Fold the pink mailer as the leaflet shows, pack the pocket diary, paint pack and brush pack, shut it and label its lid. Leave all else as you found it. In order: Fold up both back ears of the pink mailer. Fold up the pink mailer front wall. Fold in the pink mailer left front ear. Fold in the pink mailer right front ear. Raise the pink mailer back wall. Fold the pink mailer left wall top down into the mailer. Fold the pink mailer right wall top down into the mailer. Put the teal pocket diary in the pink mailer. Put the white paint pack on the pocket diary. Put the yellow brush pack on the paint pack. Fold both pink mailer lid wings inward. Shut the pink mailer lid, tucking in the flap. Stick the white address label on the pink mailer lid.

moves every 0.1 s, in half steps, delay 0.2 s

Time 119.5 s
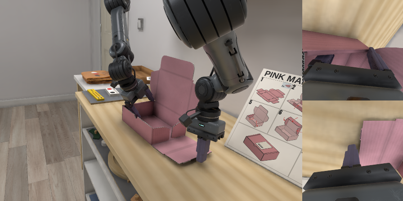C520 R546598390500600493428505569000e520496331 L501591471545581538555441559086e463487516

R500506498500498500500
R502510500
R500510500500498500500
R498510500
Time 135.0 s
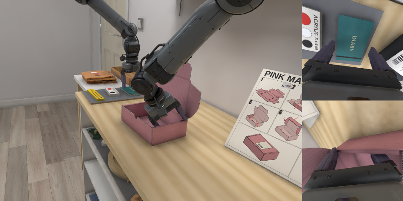C520 R528591429552582525423558474085e545482370 L480591551507600505585491552094e416474540

R480486502497500506503 L496522500
R478468504 L506514503
R474458502500500504500e505494484 L510506505
R476462498492496517500e502500454 L510502505
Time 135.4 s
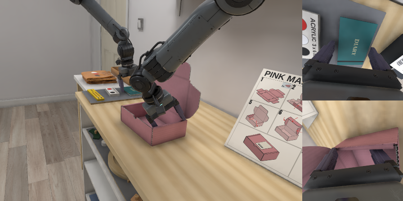C520 R525589429550583524421555472088e545482368 L478596550516598510584481550094e412475539

R484468499483492531500e488514429 L508502505498500502500
R495468494479492538473e474526428 L508504505496500506500
R501466488478490544500e476520450 L504506502493500511500
R508466477486488545500e496498457 L502510502490500517500
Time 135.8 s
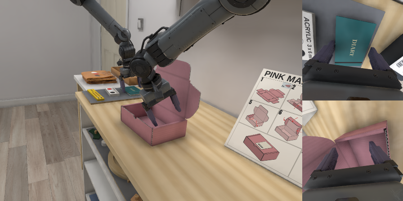C520 R521581429538590520416543467087e544483358 L480596551515598509584482551094e414476539

R519468469511488541500e513464415 L502512500490500519500
R525470466533488539500 L502512496490500517486
R531470461543488538500
R537466467547490536500
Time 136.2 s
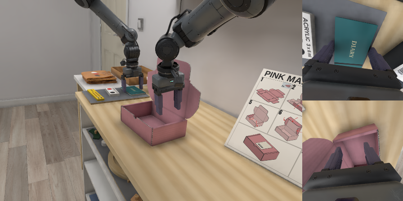C520 R522573425506598517411513457060e543482344 L481598552504600503586495551094e423479537

R536462479549490536500
R535456491549490534500
R532448507551492534500
R529444518551496534500 L502498502
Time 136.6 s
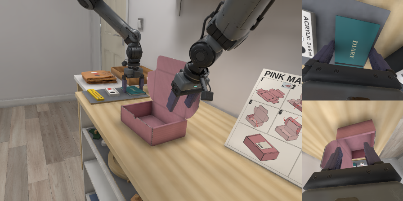C520 R529566418478585547413504452060e542469320 L481599551500600500586500551090e427480537

R526442526549496534500 L500490502
R526440528549496532500 L500480502
R526438530549496532500 L500470502
R522442528547496532500 L500468500
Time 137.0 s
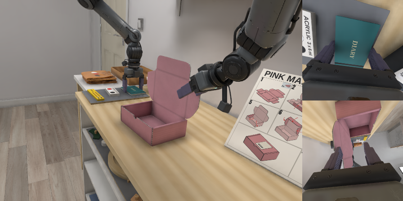C520 R536554420457554572414501448060e540467316 L481598551500600500586500551089e426480537

R520450526542496528500 L500480500
R514462519532496521500
R509480513517498511500
hold
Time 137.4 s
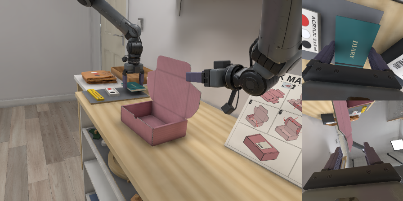C520 R541541426446516583416500445060e541472322 L481592552500600501586500551089e424477539

hold
hold
hold
hold
R502500502 L504498502
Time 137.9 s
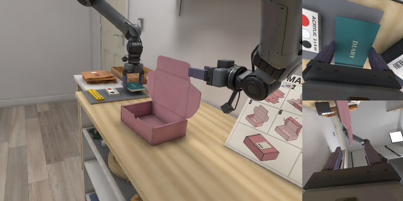C520 R542538427445507583417500445060e541474325 L481592552500600501586500551089e424477539

R502500504
hold
L500500500
hold
L498498498
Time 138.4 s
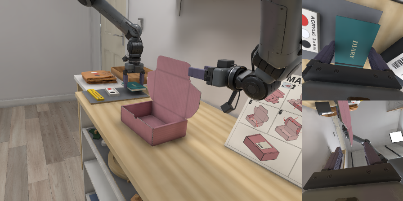C520 R542538428445507583417500445060e541474325 L482592552500600500586500551089e424477539

L488480481
L475460462
L467456441
L466460423500498498500
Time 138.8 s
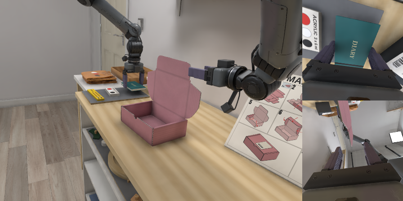C520 R542538428445507583417500445060e541474325 L481591550500600500586500551089e422476540

L472472409500498496500
L474480405500498496500e470488501
L476484404502496496500e478494498
L478486404502496496500
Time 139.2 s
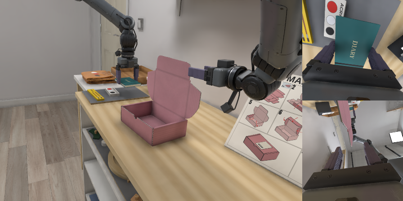C520 R542538428445507583417500445060e541474325 L474582534502600501585498552089e411471542

L482488402500496496500
L494488403500498496500
R502500500 L513492415
L527496424500500500500
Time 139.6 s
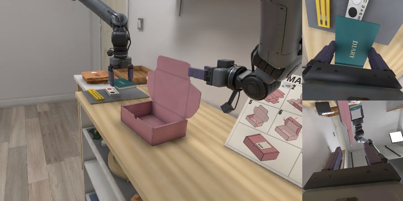C520 R542538428445507583417500445060e541474325 L469579513505600503584494555089e406471541

L540498429
L548500426
L555502420
L557500417
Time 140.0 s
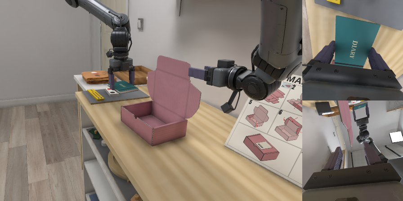C520 R542538428445507583417500445060e541474325 L474578495506600503583493555089e412480535

L557500415
L557500417
L559500417
L557500415
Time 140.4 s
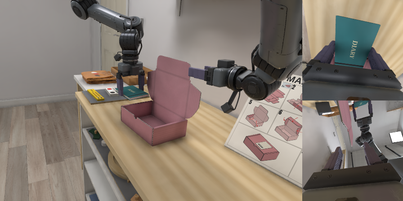C520 R542538428445507583417500445060e541474325 L486578477506600503583494555089e426493524

L553500420
L548500430e561516443
L541506439e552510452
L537516447e542506457
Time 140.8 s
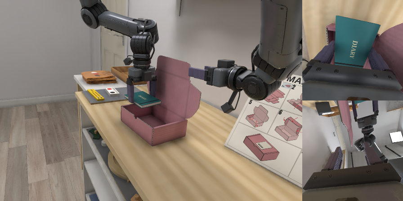C520 R542538428445507583417500445060e541474325 L499578458505600503583494555089e441501508

L527536460e528502472
L518556477e519498488
L509562493e512496499
L504560500
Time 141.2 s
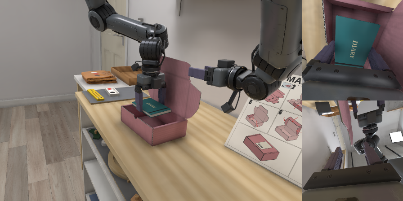C520 R542538428445507583417500445060e541474325 L507583447505600504583494555089e451502499

L500550502
L500536502
L500524502
L500516500500500500510
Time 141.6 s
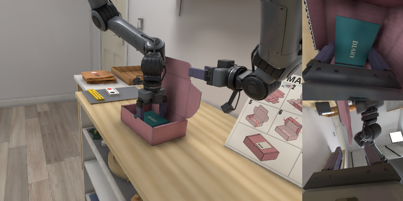C520 R542538428445507583417500445060e541474325 L508596446505600504583494555089e454501498

L500508500
hold
R500500500
hold
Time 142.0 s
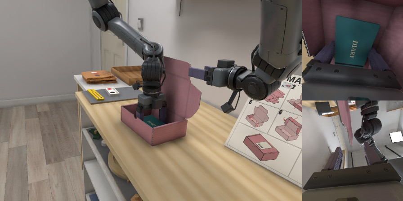C520 R542538428445507583417500445060e541474325 L508600446505600503583494555089e454501497

hold
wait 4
R500500498
hold
hold
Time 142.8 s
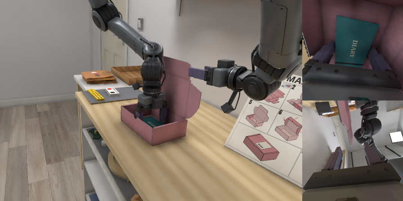C520 R542538428445507583417500445060e541474325 L508599446505600503583494555094e454501497

hold
L500474500
L500446500
L498426502
L494418505
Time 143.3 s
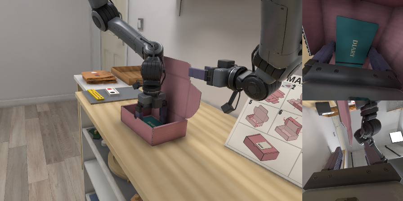C520 R542538428445507583417500445060e541474325 L508597446505600503583494555094e454501498

L484434523e481502512
L473458540
L459480559500498502500
L448494570500496502500
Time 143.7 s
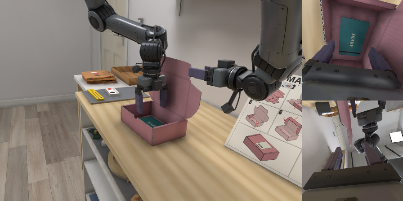C520 R542538427445507583417500445060e541474325 L506581448506600503583493555094e449502500

L441498581
L439496585500498502500
L441496585498498502500
L443498581498498502478
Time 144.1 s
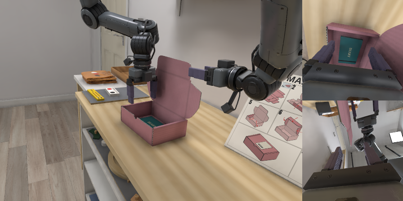C520 R542538428445507583417500445060e541474325 L496578462505600503582494556094e438500512

L443502581
L447504580500500502500
L453508576498502502500
L461512575498506502500
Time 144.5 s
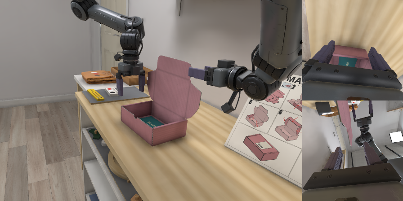C520 R542538428445507583417500445060e541474325 L483578481504600502582495558093e422491526

L461516579500508502500
L459518585500508502500
L456518591500510502500
L456520595500510500500
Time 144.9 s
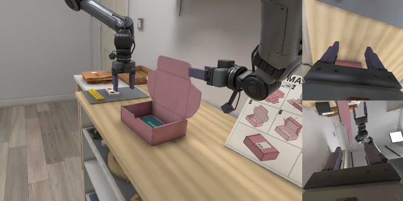C520 R542538428445507583417500445060e541474325 L473580498502600502584497554072e412481534

L456520593498508500500
L456520591498508502500
L461516585500508502500
L463514575500508500500
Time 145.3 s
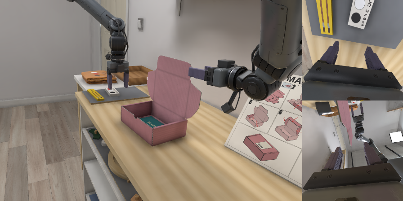C520 R542538428445507583417500445060e541474325 L464585518501600501587499548072e404472540

L469514562500506500500
L476510550500506500500
L488506527
hold
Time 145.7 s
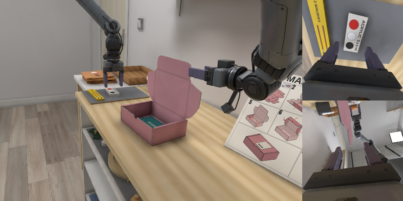C520 R542538428445507583417500445060e541474325 L456588535501600500590499543072e401466542

hold
hold
L498516502
L498534502500500502500
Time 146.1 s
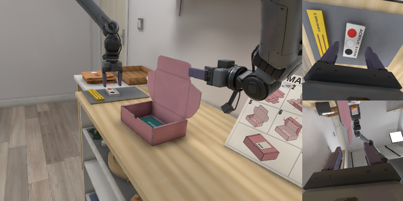C520 R542538428445507583417500445060e541474325 L454589539501600500591499542072e401466542

L498538498
L502530500500500500468
L500524502
L500518500
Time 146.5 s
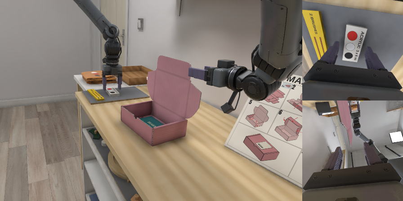C520 R542538428445507583417500445060e541474325 L454595539500600500591500542072e403470541

L500510498
hold
L498500502
hold
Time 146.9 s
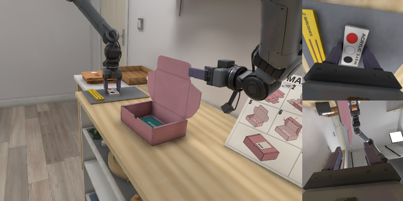C520 R542538428445507583417500445060e541474325 L454599539500600500591500542051e404472539

hold
hold
L500492500500500500490
L500484500
L500472500
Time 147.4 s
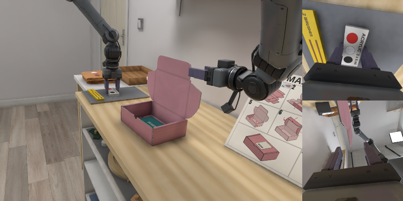C520 R542538428445507583417500445060e541474325 L454599539500600500591500542048e404472539

L500466500
L500476500
hold
hold
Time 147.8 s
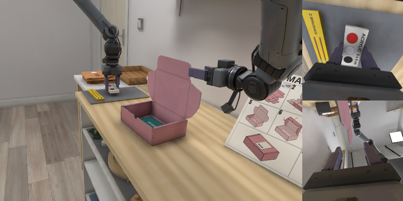C520 R542538428445507583417500445060e541474325 L453593539500600500591500542048e402469541

hold
hold
hold
L503474486
L509448469500498500500
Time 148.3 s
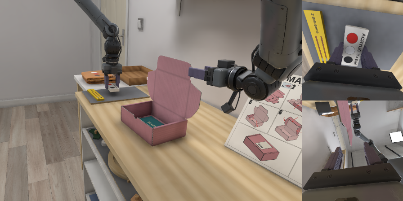C520 R542538428445507583417500445060e541474325 L454592539500600500591500542048e402468541

L515448447502494498500e493474511
L522462426502490496500
L530472412503486494500
L530478406503484494500
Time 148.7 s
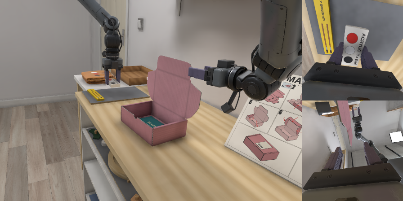C520 R542538428445507583417500445060e541474325 L456583530501600501589498545048e400464543

L534484407502486496500
L540488409502490496500
L543492423502494498500
L540498435
